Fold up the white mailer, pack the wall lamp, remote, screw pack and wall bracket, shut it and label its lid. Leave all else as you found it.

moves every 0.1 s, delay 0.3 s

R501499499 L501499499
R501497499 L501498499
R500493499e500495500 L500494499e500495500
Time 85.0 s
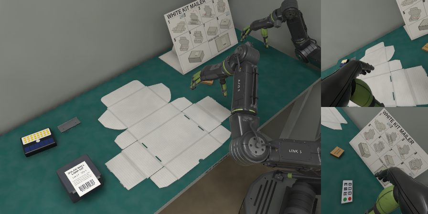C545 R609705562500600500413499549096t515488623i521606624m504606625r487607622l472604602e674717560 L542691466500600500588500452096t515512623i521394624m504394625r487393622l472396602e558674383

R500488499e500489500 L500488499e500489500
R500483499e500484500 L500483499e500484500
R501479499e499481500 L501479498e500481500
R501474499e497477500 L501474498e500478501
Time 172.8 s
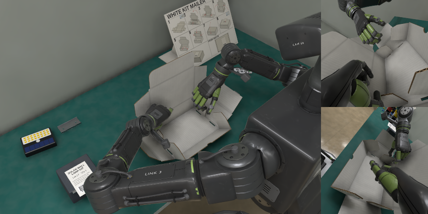C545 R549711467513599509415516450000t564596580i523581605m505585612r487578606l469568591e630689478 L496723452500590543437534430021t518478606i517428608m506456574r490460566l479462559e462665346

R536511475e542493485
R516516490
R496518508500500499500
R483513520501500498500
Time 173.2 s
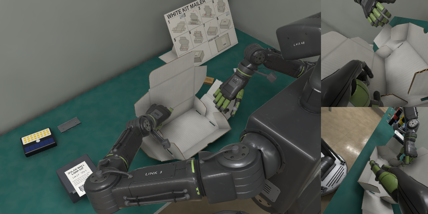C545 R566710461511599508417514446000t564596580i523581605m505584611r487578606l469568591e650685475 L496723452500590543437534430022t517478606i517428608m506456574r490460566l479461559e462665346

R479507524501500498500 Lt502505502
R478505526502500497500
R479506525502500496500m500500501 Lt501505501
R480510524503500496500
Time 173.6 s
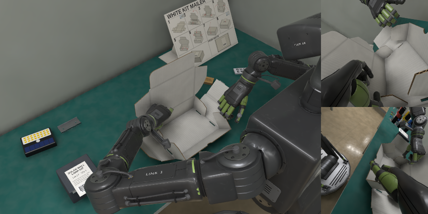C545 R570717461513599509417515446000t564596580i523581605m505584611r487578606l469568591e653686473 L496723452500590543437534430022t516479607i517428608m506456574r490460566l479461560e462665346

R480513524503500496500m500501502
R482517522503500496500 Lt502505500
R484518519503500496500m499503502
R491513511
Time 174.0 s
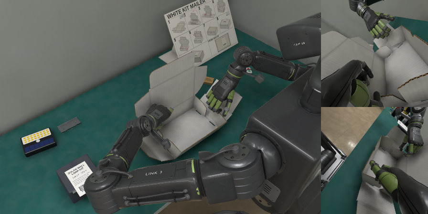C545 R561719472517598511418520447000t564596580i523581605m505583610r487578606l469568591e641689476 L496723452500590543437534430022t516479606i517428608m506456574r490460566l479461560e462665346

Ri499502502m500501500
R501506502i499503503r499501501 Lt502506501
Lt503506501
Ri500503503 Lt503507501
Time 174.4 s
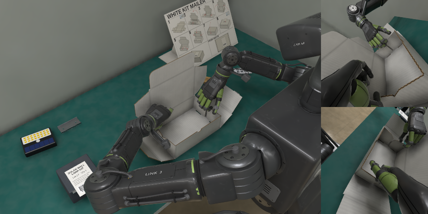C545 R555724479521597513419525447000t564596580i523578603m505584612r487578605l469568591e632690477 L496723452500590543437534430022t516479606i517428608m506456574r490460566l479461560e462665346

Ri501504503m499501500 Lt504507501
Rr498502501 Lt504507500
Rr498502502 L500501497496501500500
Ri501505503 L500485490489502501500t505507500
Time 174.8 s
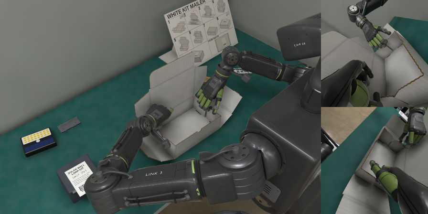C545 R554724479520597514419524447000t564596580i522579604m505584611r488577605l469568591e633690477 L496723452500590544437534430023t516480606i517428608m506456574r490460566l479461560e462665346

L495472483486502502500t503506500
L485468474486502500500t499497500
Ri501504502r498503502 L478472466486502498500t497494499
Rm500501501 L475474464487502497500t497493499e499482476
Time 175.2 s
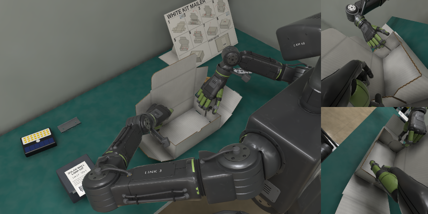C545 R554724479520597513419524446000t564596580i523579605m505584611r487577605l469568591e633690477 L496721450500593536436528429028t519485607i517428608m506456574r490460566l479461560e461661346

L473478464489502497500e500482475
L470483464490501498500t499498500
L468491463491500499500t499499500
Rr498504502 L466497464493499501500
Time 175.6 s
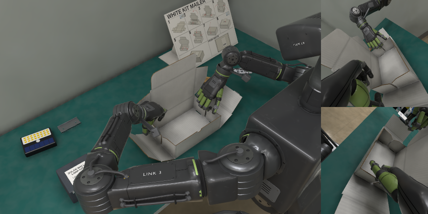C545 R554724480520597514419524447000t564596580i523581605m504584611r487577605l469568591e633689477 L488708435502598517434514426024t518481607i517428608m506456574r490460566l479461560e459651338

Ri500502501 L465503464494498502500
L464506465495498503500
Rr499504502 L471506473
R503507502 L486503487498500501500
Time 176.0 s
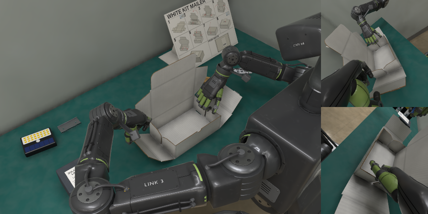C545 R554724479519597514419524447000t564596580i523581605m505584611r487577606l469568591e633690477 L474704419503600505434506425022t516479607i517428608m506456574r490460566l479461560e461647326

L497500498
hold
Ri501501501
hold
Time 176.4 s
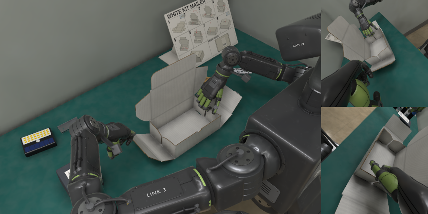C545 R554724479519597514419524447000t564596580i523581605m505584611r487578606l469568591e633690477 L462706407500600501436501423022t516479607i517428608m506456574r490460566l479461560e463647319

hold
Rm500500501 L501500502
hold
Ri500501501
Rr498504502
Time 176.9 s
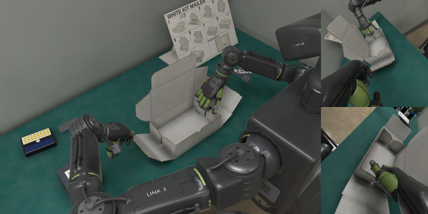C545 R554724479519597514419524447000t564596580i523581605m505585611r487578606l469568591e633690477 L462706407500600500436500423022t516479607i517428608m506456574r490460566l479461560e463647319

Ri500500501
hold
Ri501500500 Lt501501503i500497505m500500503
Rr498505502 Lt501509512i500487514m499497520r500504509l500500502
Lt501521517i501475516m498475542r499495534l501501522
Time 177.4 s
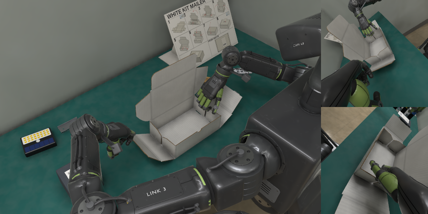C545 R554724479520597514419524447000t564596580i523581605m505584611r487578606l469568591e633690477 L462706407500600500436500423022t516479607i517428608m506456574r490460566l479461560e463647319

Ri500502501 Lt501529513i503473510m498451546r497458554l498480545
Lt501524505i505484504m499443530r498439545l491446543
Lt498512499m500465509r499444521l492440522
Ri500502502m499500500 Lt497505499i502497500m500480500l494455498
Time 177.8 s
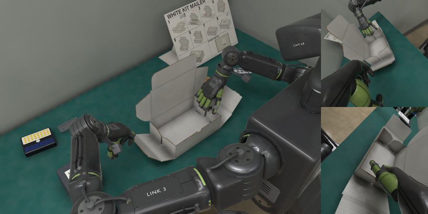C545 R554724479520597514419524447000t564596580i523579604m505584611r487578606l469568591e633690477 L462706407500600500436500423040t517488618i516413622m505453596r489463578l479463565e463647319

Lm500492499r500485498l501484494
Ri500503502m499499500 Li500497499l501491495
Rm500499500
Ll500497498
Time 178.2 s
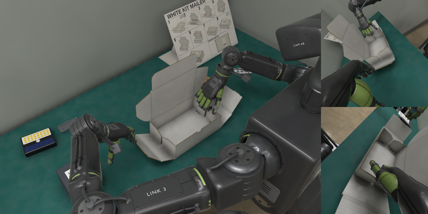C545 R554724479520597514419524447000t564596580i523580604m505585611r487578606l469568591e633690477 L462706407500600500436500423096t516511623i521397625m504399626r488401623l471404607e463647319

hold
Ri501502501 L497507497500496500500t500485501i500510501m500511500r500511500l500508504
Rr499503503 L491523489500490500500i500511501m500512500r500512500l500508505
Ri501501501 L489539486500488500500t500492501i500512501m500512500r500511500e505503487
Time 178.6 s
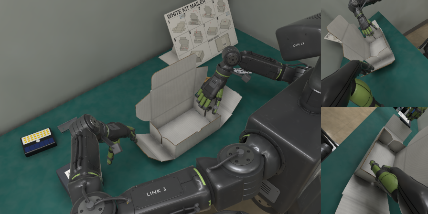C545 R554724479519597514419524447000t564596580i523581605m505584611r487579606l469568591e633690477 L462706407500600500436500423096t515512623i521394624m504394625r488393622l472396602e463647319

L494548492500492500500t500496500i500504500m500505500l500506503
Rr498502502 L503542503502498499500t500497500i500501500m500499500r500504500l500503501
L516525515506503496500t500489500i500502500m500501500l500503501
L523503522508508495500t500497500i500501500
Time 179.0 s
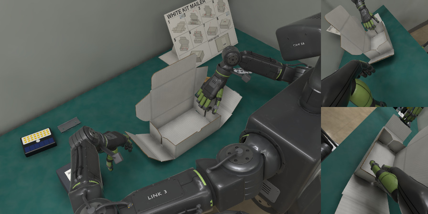C545 R554724479519597514419524447000t564596580i523581605m505584611r487579606l469568591e633690477 L459713404500600500443500418080t515499624i521405625m504404625r488403622l472402606e464648316

Ri500501501 L522485523506513496500t500490500i500506500m500506500
L521473524502517499500t500505500i500501500m500502500
L523466527498517502500m500501500
L528466529496513505500e492489530
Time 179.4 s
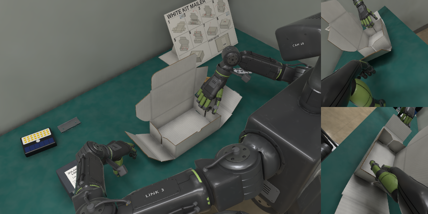C545 R554724479519597514419524447000t564596580i523581605m505584611r487578606l469568591e633690477 L464727408505600507442509419070t515492624i521408626m504407625r488408622l472407608e463653320

L534470530494507506500m500499500e493486532
Ri501501501 L538478531495502505500e495488535
L541489533497501503500e497494536
L540500532e499500536
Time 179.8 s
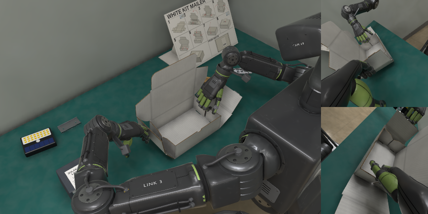C545 R554724479519597514419524447000t564596580i523581605m505584611r487578606l469568591e633690477 L473716418506600506426508433071t515496625i521410626m504410625r488408622l472407608e460651331

Ri500500501r498504502 L535510527e501504532
L527515521e502507524
L518521514e503510518
Rr498504502 L512523509t500497500i500499500m500501500r500505500l500504501e503511513
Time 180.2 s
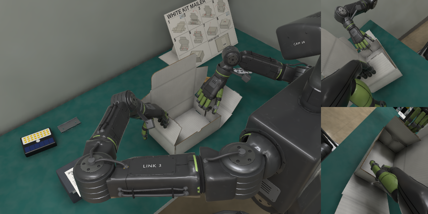C545 R554724479519597514419524447000t564596580i523580605m505583611r487578606l469568591e633689477 L491709433499600500423499436072t515497624i521410626m504410625r488408622l472407608e459648347

Ri500502501 L507521506t500486500i500506500m500503500e503511509
L504517503t501473498i500514500m500506500e502509505
L503512502t502466494i500519498m500509499e501505502
L501511501t501478495i500516498m500511499r499505500l501505501
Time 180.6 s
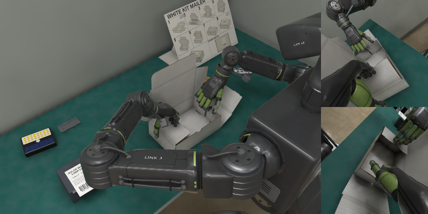C545 R554724480519597514419524447000t564596580i523579605m505583611r487578606l469568591e633690477 L500717439500600500423500436071t515497624i521410626m504411625r488409622l472408608e460652356

Ri501502502 L502513502499500501500t500509501i500498500m500502501
L503516502498500502500t499513501i500492500m500498501r500504500l500504500
Ri501503502 L503515502497500503500t499514501i500489501
L500512501497500503500t500497500i500502500m500502500r500510500l500509500
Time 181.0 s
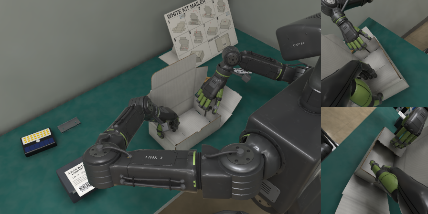C545 R554724479519597514419524447000t564596580i523580605m505583611r487578606l469568591e633690477 L501723440499600500423499436040t516478623i521426625m504420624r488414622l472412609e461655357

Ri500503501 L498510499498500503500t501487499i500509500m500504500l500509500
L497509498498500503500t501486499
L498507499498500503500r500502499
L499506499498500502500t500494499i500504499m500502499r500502499l500501500
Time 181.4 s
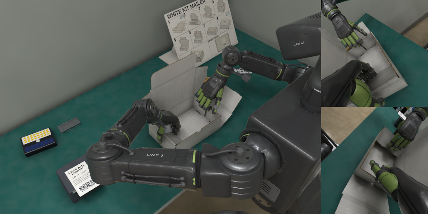C545 R554724480519597514419524447000t564596580i523580605m505583611r487578606l469568591e633690477 L502729441496600497423494436056t515489624i521418625m504418625r488420622l472418609e462656361

L498506499498500502500t500494499i500504499m500502499r500502500l500502500
Ri500501501 L497506498t500493499i500505499m500503499r500501500
Rr499504503 L498504499t500493499i500504500m500503500l500502500
L498503499t500492499i500504500m500503500r500501500l500502500
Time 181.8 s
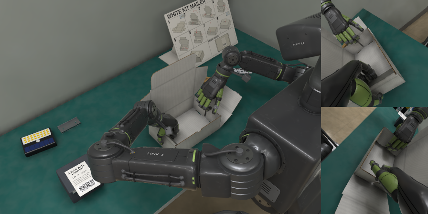C545 R554724480519597514419524447000t564596580i523581605m505583611r487578606l469568591e633690477 L500732440492599494424490436038t515478624i521427625m504422625r487427621l472425609e462657362

L498502499t500492499i500505500m500503501l500502500
L498502499t501491498i500506499m500503500l500503500
L498502499t501490498i500507499m500504500r500502500l500503500
Ri501500501 L498502499t501490497i500507498m500504499l500503500
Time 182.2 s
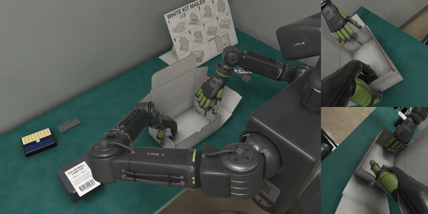C545 R554724480519597514419524447000t564596580i523581605m505583611r487578606l469568591e633690477 L499734439491599493424488436029t515473623i521431625m504426624r487428621l472428609e462657362

L498502499t500490497i500508498m500504499l500503500
L498502499t500490497i499509498m500504499r500502500
Rr498504502 L498502499t500490498i499510498
Lt501489498i499511498m500503500r500502500
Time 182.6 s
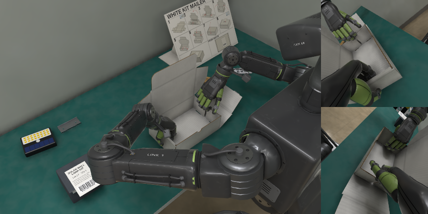C545 R554724480519597514419524447000t564596580i523581605m505583611r487578606l469568591e633690477 L498735438491599493424488436020t516467622i521434624m504430624r487430621l472431609e462658361

L499502500t501489497i500512497m500503500r500502500l500502500
Rr497503502 Lt501487496i500513496m500505499r500502500l500503500
Lt501485495i499514496m500505499r500503499
L499502500t501484494i499514495
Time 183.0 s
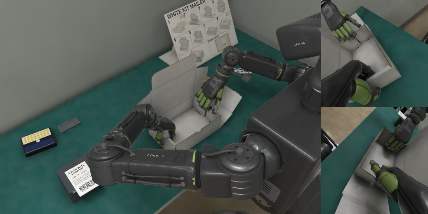C545 R554724480519597514419524447000t564596580i523580605m505583611r487578606l469568591e633690477 L498735438491599493424488436015t516464622i521435625m504433624r487432621l472433609e462658361

L497502499502500498500t501483494i499515495m500505498r500502500l501501500
L496501498504500496500t501482493i500516495m500506498l501502500
L495501497504500496500t502482493i499516494r501502500
L495501498503500497500t502482493i499518493m500507497r501504499
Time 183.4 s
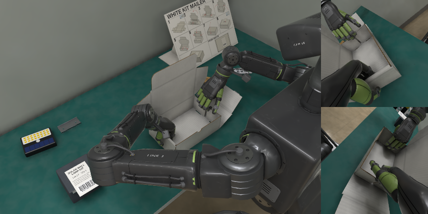C545 R554724480519597514419524447000t564596580i523580605m505583611r487578606l469568591e633690477 L498735438491599493424488436012t516463622i521437625m504435624r487435621l472436609e462658361

Ri501502500 Li499520493m501509497r501505498l500502499e499499496
Lt501483493i499520492l500503499
L498500499500499500500t501482492i499521492m501510496
Rm500501500 Lt501480492i499521492r500504499
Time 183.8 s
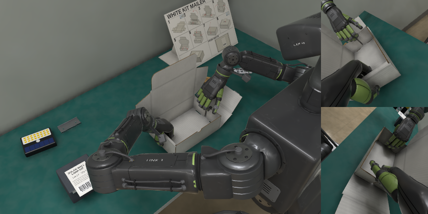C545 R554724480519597514419524447000t564596580i523580605m505583611r487578606l469568591e633690477 L497735437496600498423496436008t516459621i521437625m504435624r488435621l473436609e462660357

Ri501501501
Lt502478491i498522491m500510496
Ri501501502 Lt502477489i497523490m500511495r500505499
L498502499
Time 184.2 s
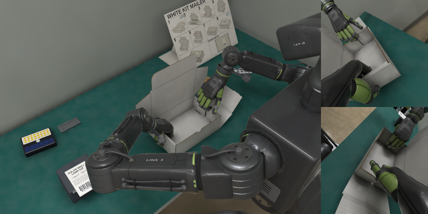C545 R554724480519597514419524447000t564596580i523581604m505583611r487578606l469568591e633690477 L497735437497600498423497436007t516459621i522438625m505437624r488436621l472437609e462660357

L498503501t503476488i501525489m500512495l501503500
L499505502t505475488r500505498
L500506502
L501507501t501485494i499513495m500505498r500502499l500501500
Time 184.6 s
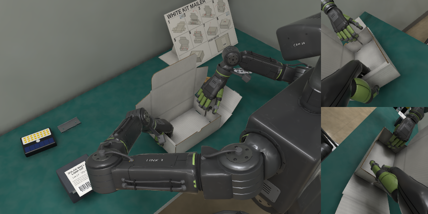C545 R554724480519597514419524447000t564596580i523581604m505584611r487578606l469568591e633690477 L497735437497600498423496436005t515459621i517439625m504438624r488437621l472437609e462660356

L501508501t498498499i497502499m500499500r500499500l499499500
Lt498499499i497499500
Lt499498499r500499501
Ri502502502 L500502501t500499499i499498500m500498500r500498501l499498500
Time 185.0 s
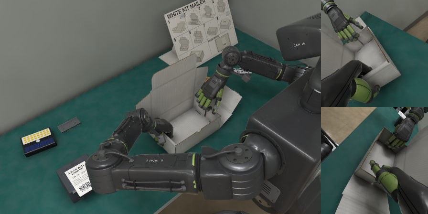C545 R554724479520597514419524447000t564596580i523580605m505584611r487578606l469568591e633690477 L497736437497600499424497436004t516459622i522441625m504440623r487439620l473439609e462660357

L501498501500500499500t500501500i499497500m500497500r500496500l500496500
L501495501501500499500t500510501i499491500m500491501r500492500l500491500
Rr497504503 L501494501501500499500t500514502i501491500m500489501l500492500
L501493501501500499500t500514502i501492500m500490501l500494500
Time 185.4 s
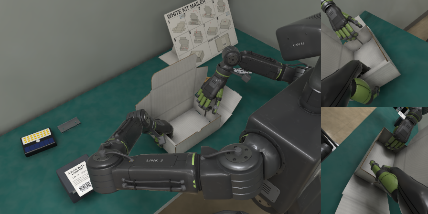C545 R554724479519597514419524447000t564596580i523580605m505584611r487578606l469568591e633690477 L497737437497600498424496435008t515461622i519439625m504438624r487438621l472438609e462661357

L501493501501500499500t500507502i502496500m500496501r500498500
Ri500501501 L501494501501500499500i502499500m500503500
Rr498504502 Li501502500m500505500
Li501503500r500501500
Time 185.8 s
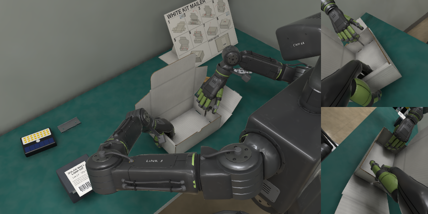C545 R554724480519597514419524447000t564596580i524581605m505584611r486578606l469568591e633690477 L498735438499600500424499436032t515474624i519428625m504426625r487429621l472429609e462660356

Li500503500m500504500
hold
Ri500502501 Li500502500m500504499r500502500
Li500502500
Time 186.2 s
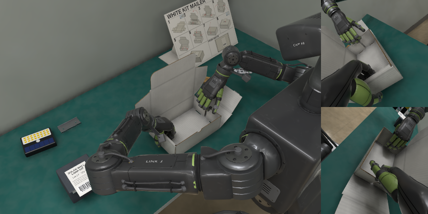C545 R554724480519597514419524447000t564596580i524580605m505584611r486578606l469568591e633690477 L498734438500600501424500436034t514477625i521428625m504428626r487428621l472428609e462660356

Lr500501500
Rr499504502 L500489500m500503499
L500476500
L499477500
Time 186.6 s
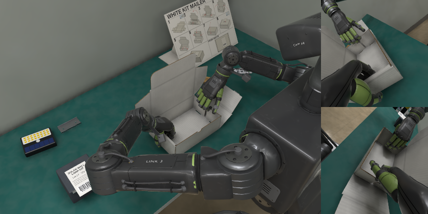C545 R554724480519597514419524447000t564596580i523580605m505584611r486578606l469568591e633690477 L498734438500600500424500436032t514477625i521430625m504429626r487429621l472428609e462660356

Ri500501501 L500489500
hold
hold
Li500499500m499500500
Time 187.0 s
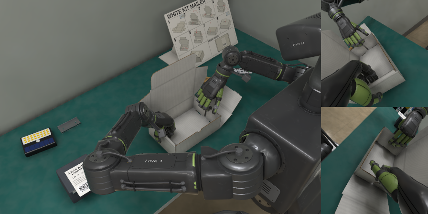C545 R554724480519597514419524447000t564596580i523581605m505584611r487578606l469568591e633690477 L498727438499600501424500436032t514477625i521430625m504430625r487430621l472428609e461657355

Lt500502500i500497501m500499500
Rm500499500 Lt500510501i501487502m500492501r500507497l501502500
Lt500523501i502475501m501480502r502525481l504517493
Lt501530499i502473499m501473502r502529464l506530477
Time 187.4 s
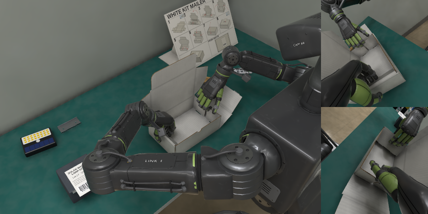C545 R554724480519597514419524447000t564596580i523580605m505584611r487578606l469568591e633690477 L498726438500600500424500436032t514477625i521430625m504430625r487430621l472428609e461657355

Lt501526497i502477497m502472499r501525451l505529460
Lr500515461l502514461
Rm500501500 Lr501501481l500504475
Ri500502501 Lm501496499r501500494l500500490
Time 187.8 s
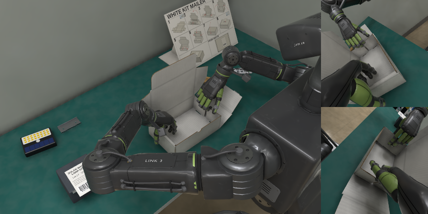C545 R554724480519597514419524447000t564596580i523580605m505584611r487578606l469568591e633690477 L499726439500600501423500436073t515497626i523406627m504411628r489445608l477446601e461657355

Lm501498499l501500496
Lr500500498
hold
Lt500499500i500502500m500502500
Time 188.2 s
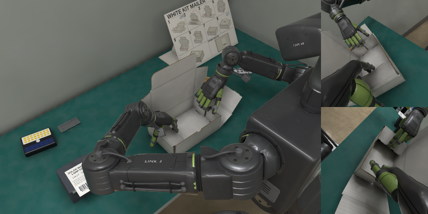C545 R554724479519597514419524447000t564596580i523580605m505584611r487578606l469568591e633690477 L498726438500600501424500435096t515512623i524394624m506393625r490459568l478461562e461657354

Ri501501501 Lt500488501i500515501m500513500
Li500515501
Lt500486501i500514501m500500501
Rr498503502 L499502499500500500500i500508501
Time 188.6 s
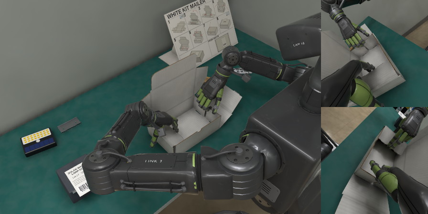C545 R554724480519597514419524447000t564596580i523581605m505584611r487579606l469568591e633690477 L498726438500600501424500435096t515512623i524395624m507392625r490460566l479461560e461657355

L498502499i500508500
Li500507501
Li499503501
Lt500494500i499512501m499509500r500500498l500500499
